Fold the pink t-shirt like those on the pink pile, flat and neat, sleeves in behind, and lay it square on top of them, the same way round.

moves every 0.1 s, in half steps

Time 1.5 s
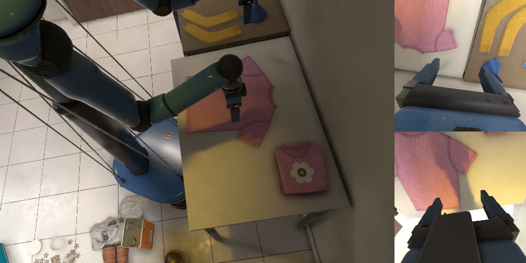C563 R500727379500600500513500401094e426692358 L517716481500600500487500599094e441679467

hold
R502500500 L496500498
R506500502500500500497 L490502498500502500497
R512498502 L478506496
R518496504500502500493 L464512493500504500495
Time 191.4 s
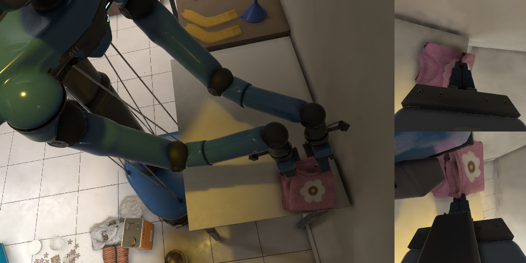C563 R544745321528594479509476403005e452715331 L573744324528586457508453412005e490704392

R503516519498504501500 L503514514498504501500
R503516519498504501500 L502514513497504499500
R502514517496504502500 L505516513497504499500
R502514517496504500500 L503516514498504501500
R504516516497504499500 L502516513496504502500
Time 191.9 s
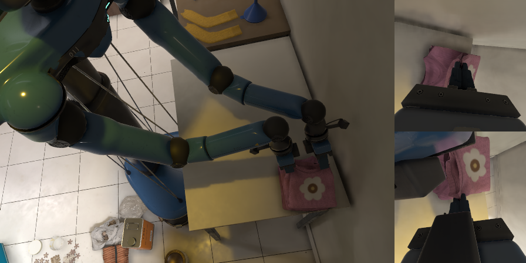C563 R545749326526593475505473404005e452714334 L574749328526585454505451413005e490706395

R503516514498504501500 L503516510496504502500
R502512513 L503514510498504501500
R501514511498502501500 L503514510497502499500
R501516511498502501500 L501516511497502499500
R501514511498502501500 L502514508496502502500
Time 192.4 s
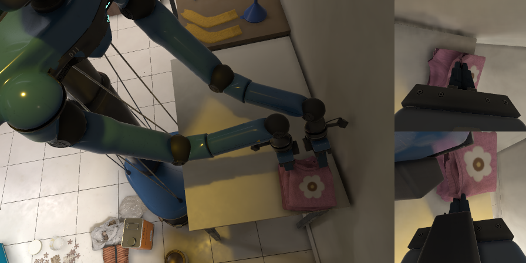C563 R546753329525593474504472404005e453714336 L575754330524584451503449414005e490707398

R502514508498502501500 L502512508496502502500
R502514508498502501500 L502512508498504501500
R502512508498502501500 L501512506498502501500
R500508504 L502508504
R499504503 L501506502497502499500
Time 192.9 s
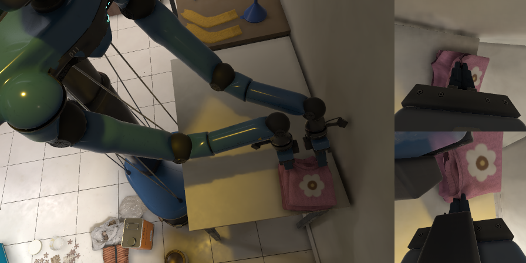C563 R546757331524593472502471404005e454713337 L575757332522583449502447415005e491707399

R499502503
L498500501500500500500
hold
hold
R501500502 L501500502
R500502504 L500504504
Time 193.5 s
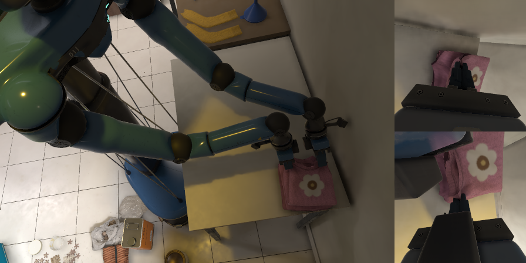C563 R546757332524593472502471404005e454713337 L575757332522583449502447415005e491707399

R499504507 L498504505
R499504507 L499504507
R498502505501500502500 L499504507
R499502503503500501510 L498504505503500501510
R499502503504500500508 L499502503504500500508
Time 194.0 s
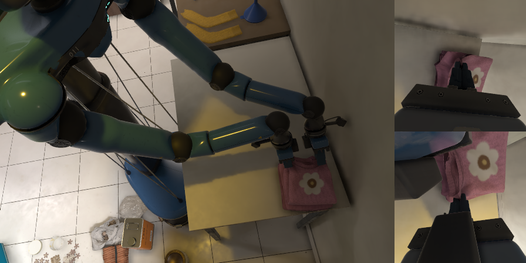C563 R546758333523593473503471404005e454713338 L575758334522583449502447415005e491708400

R498502501504500500520 L500502500504500500520
R499502503504502500500 L498502501504500500500
R501502506506502499523 L500502504506500499522
R500500509506500499500 L500502509507500501500
R497500513507500501528 L499504512507500501525
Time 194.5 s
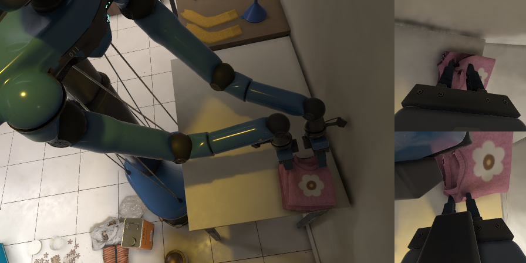C563 R546759335523595478502477403035e454713337 L575759335522586454502453412037e491707399

R498502514509500500500 L499504512509500500500
R499500512509500500511 L497504513509500500511
R497500513507500501500 L498502514506500499500
R498500514504500500508 L498504514504500500507
R499502516504500500500 L500504513504500500500
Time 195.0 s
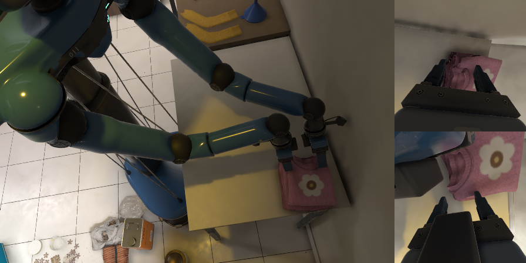C563 R546759338523596485502484401068e454713337 L575761339522589460502458409067e491707399

R498500514504500500500 L500504513504500500500
R499500512504500500500 L499504512504500500500
R500500509504500500500 L497502508504500500500
R499500507 L498500505
R498500505502500499503 L499500503503500501503
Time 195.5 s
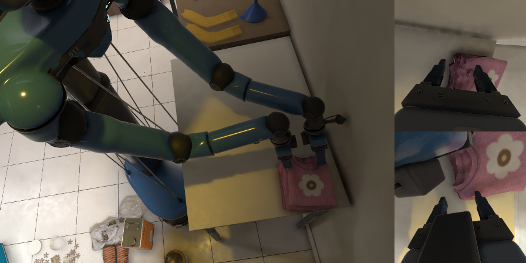C563 R546760341523597488502487401068e454713337 L575761341522590463502462408067e491708400

L499500503
L498500501500500500500
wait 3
R500498500
hold
hold
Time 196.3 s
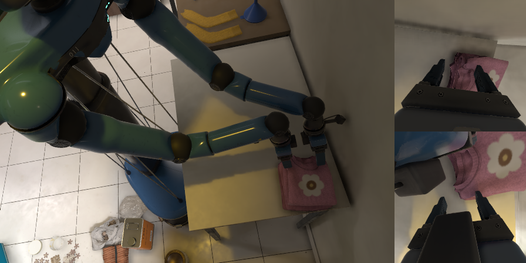C563 R546760342523597489502488401071e454713337 L574762342522591464502463407070e491708400

hold
L500498500
R500498500
R497494499 L501494502
R497490499 L499490503
R497486499 L498482505
R495480498502500499500 L498478505
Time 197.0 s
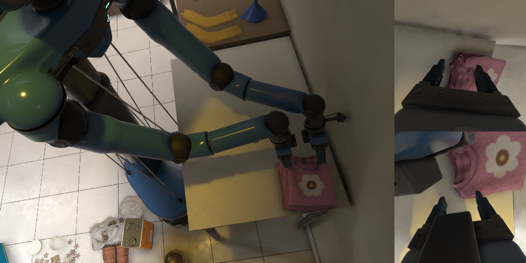C563 R545757341523597489502488401071e453713337 L574759342522591464502462407070e491708400

R493474495504500498500 L499472507502498499500
R495474491505500497491 L497470508
R499474485506500495500 L497466508502500499500
R502476477508500494484 L498464510502498499500
R502478465512502492500 L498462510502498499500
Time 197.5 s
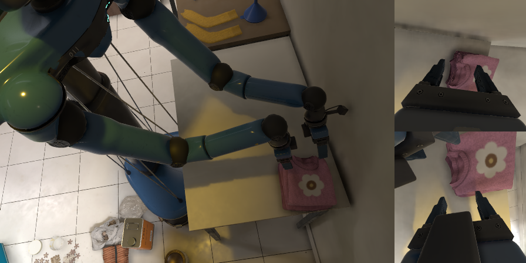C563 R545750337528596495501495400068e452715334 L574750345523591466504464407070e490709401

R504482455514502488476 L496464509
R506486450517502485500 L496464509502500499500
R507490452518502486492 L494466510502498499500
R510496454520502486500 L492466511502498499500
R514500457520502483492 L492466511
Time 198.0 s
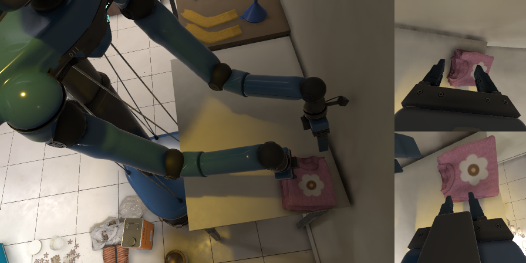C563 R547748324540591511500512401033e448718325 L572740348524591467504465406070e490709401

R517500458519502484500 L492466511503498501500
R521500458520502483492 L492466511
R524502459520502483500 L492466511502500499500
R524502459520502486492 L492466511502500499500
R524500459520502486500 L491466513502498499500
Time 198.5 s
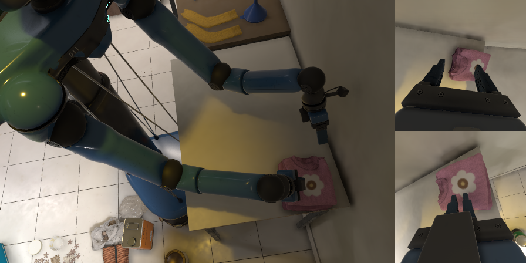C563 R553748313552581525501529404015e446718317 L570731350525592469505467406070e490709402

R525500460519502484494 L489466514502498499500
R525502460517504485500 L488470513
R522504460516502487492 L490472512502498499500
R522506460514502488500 L492474511
R525510460512502489500 L493480508503500501500
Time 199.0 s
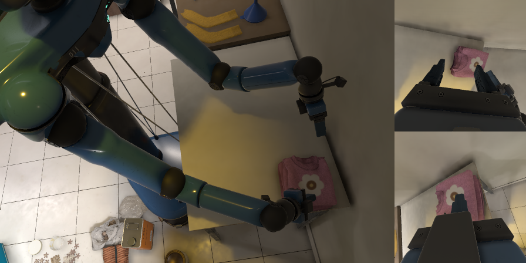C563 R560749301564567537504545411000e448715309 L567723354526592471506468405070e490709402

R524514463511502490500 L495486507
R523514466508502494500 L496490505
R520512469 L499494503
R519512472501500497500 L498496501
R516512478
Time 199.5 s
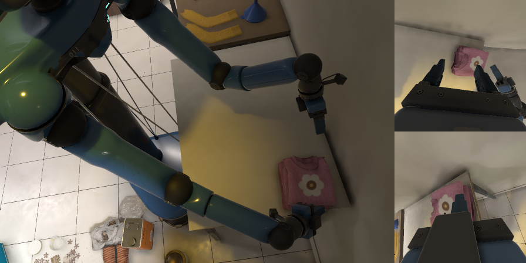C563 R567754292567562541506550414000e455707302 L567721355526592472506469405070e491709402

R511508483500500500500
R509504487 L500500500
R505504493
R503502496
hold
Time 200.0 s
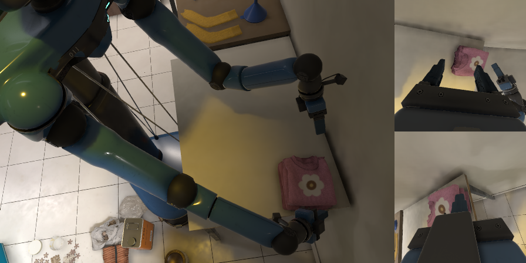C563 R569755290567562540506550414000e458702299 L567721355526592472506469405070e491709402

hold
hold
R500504500 L500504500
R500518500e502516499 L500516500e500518500
R500532500e500536500 L498532501e500536500
R498546501e500542500 L500546500e498546501
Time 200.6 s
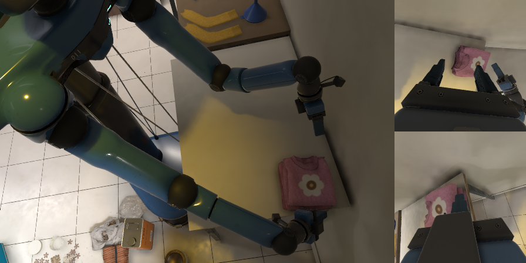C563 R569758290567562540506550414000e459706299 L567724355526592472506469405070e490713402

R500550500e504534498 L500550500e495544503
R500544500e504534498 L500542500e498540501
R500536500e502538499 L500536500e500540500
R500532500e500542500 L498534501e500540500
R500524500e496544502 L498524501e504536498
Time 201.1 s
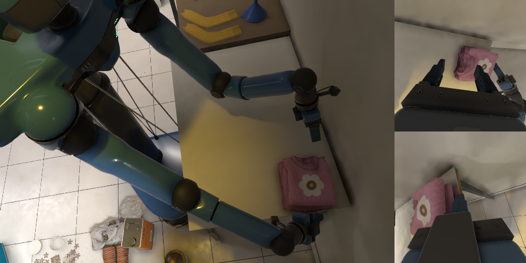C563 R569771290567562540506550414000e459716299 L567737355526592472506469405070e490724402

L500508500
hold
hold
hold
hold
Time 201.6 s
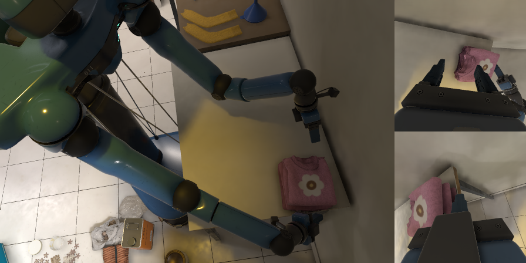C563 R569772290567562540506550414000e459719299 L567738355526592472506469405070e491726402

hold
hold
R499500503
R498498505
R498498510
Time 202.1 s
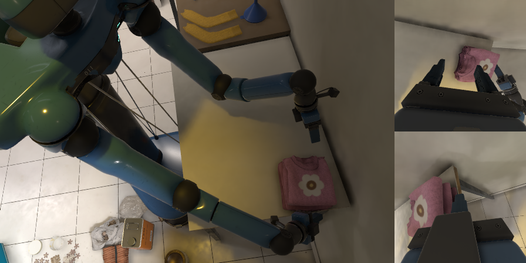C563 R569772290567562540506550414000e458720300 L567738355526592472506469405070e491726402

R499500512
R500500513
R498500514
R497500515
R499500516
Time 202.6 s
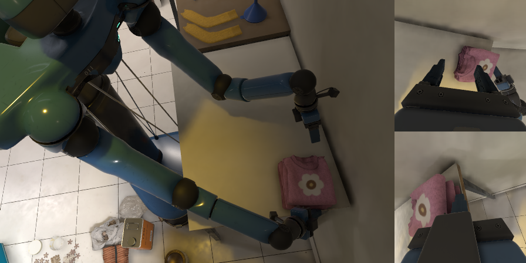C563 R568772294567562540506550413000e457723302 L567738355526592472506469405070e491726402

R499500516
R499500516
R497500517
R497500517
R499500516
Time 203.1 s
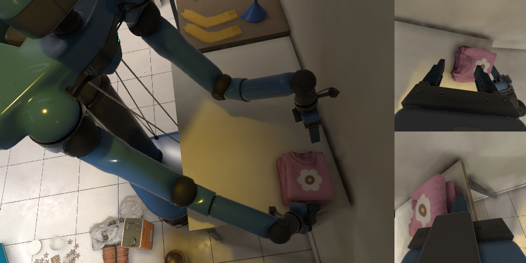C563 R568772298567562540506550414000e455725304 L567738355526592472506469405070e491726402

R499500516
R499502516
R497502517
R498502519
R500502518
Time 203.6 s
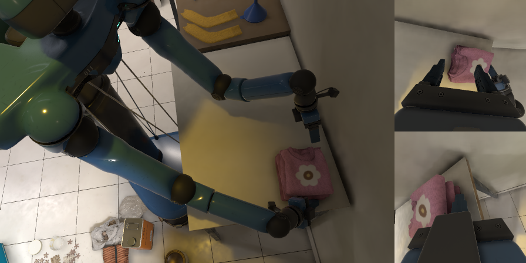C563 R568772302567562540506550414000e454727307 L567738355526592472506469405070e491726402

R500502518
R497502517
R497502517
R499502516
R499502516
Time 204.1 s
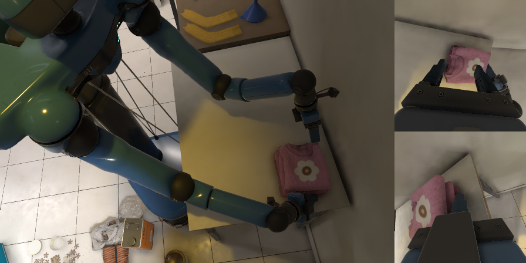C563 R567772307567562540506550414000e453729309 L566738355526592472506469405070e491726402

R500502513
R499502512
R500502509
hold
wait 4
R500502500
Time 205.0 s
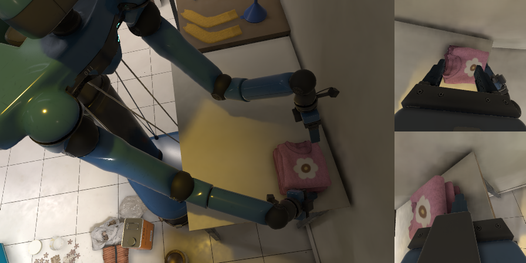C563 R567772309567562540506550414000e452730310 L567738355526592472506469405070e491726402

R500500496498500501500 L497498504499500498500
R499500489 L497498508
R496496484496500500500 L495498512499498498500
R495488478494500501500 L491496513496498497504
R490482476494500501500 L489494519495498496500
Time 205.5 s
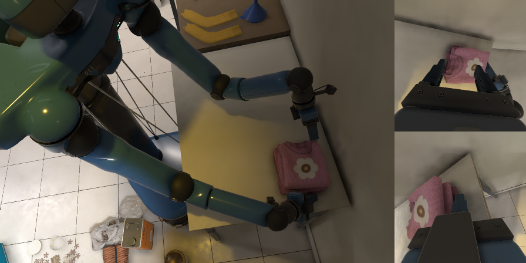C563 R567771305567564539506547412000e452729309 L565738357528591470507467406070e489728403

R486474476493498499500 L489492522495498496506
R477468478491500500500 L487492522495498496500
R474462480490500503500 L488492524496498493508
R469460484490498503500 L487492527496498493500
R468460490491500500500 L487492527495498496500
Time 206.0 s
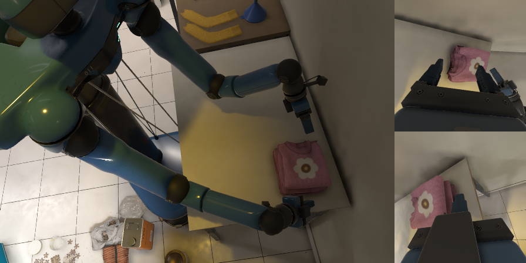C563 R560762299566568534506540408000e448733309 L562735364534588467507463407078e485733408

R463460494491500500500 L486494525495498496500
R460460496490498503516 L486492525495498494505
R457460495489498501500 L486492525495498494500
R454460494491500500531 L487492527495496496500
R453462495492500502500 L487494527495496496500
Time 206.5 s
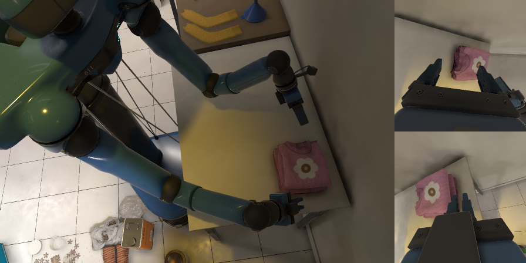C563 R549751297565571527506531405021e441738310 L558733371539585464507458409083e480738413

R453464497492498502526 L486492525495498494504
R453466499491498500500 L486492525496498493500
R453466499491500500518 L489492526497498495500
R451470500490500503500 L488492524495498496500
R452472502490498503518 L486492525495498494505
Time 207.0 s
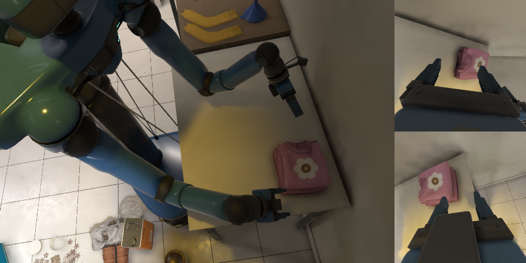C563 R535741297565574521506522403063e435741312 L554731378545581461506454411087e475741417

R454474503492498502500 L486494525495498496500
R457476504492500502517 L489494522495498496500
R462480504494500501500 L489494519495498496500
R469484505496498500500 L492494515498498496500
R479488502496500500500 L495496512499498498500
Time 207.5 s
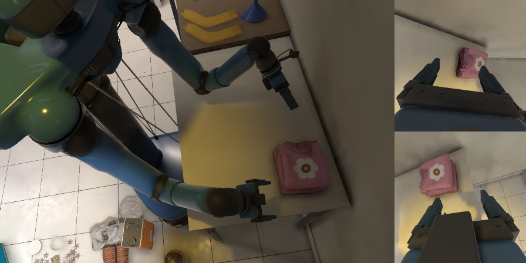C563 R524735298564575516507516401094e431743313 L551730384549577459506450413092e471744421

R486494503496500502500 L497498508
R492498502 L498500505499500498500
hold
R498498501
hold
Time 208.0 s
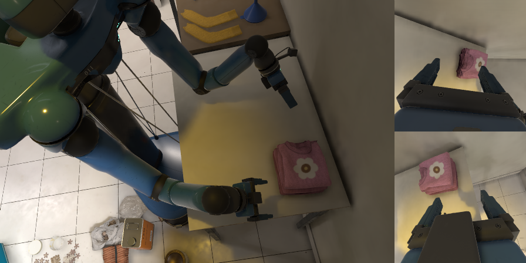C563 R522735298563576515507514401094e431744313 L551730385550576459506450414092e470744421

hold
R500500500
hold
hold
hold
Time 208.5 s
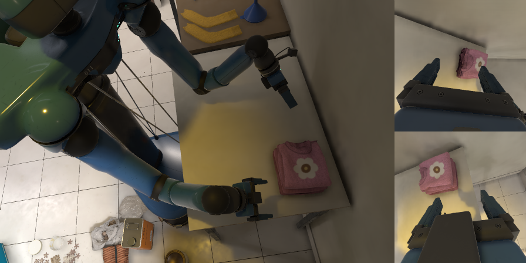C563 R522734298563576515507514401094e431744313 L551729385550576459506450414092e470744421

hold
hold
hold
hold
hold
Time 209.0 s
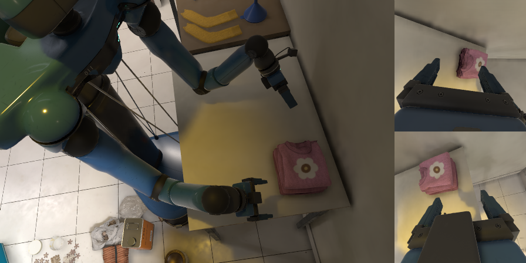C563 R522734298563576515507514401094e431744313 L551729385550576459506450414092e470744421

done
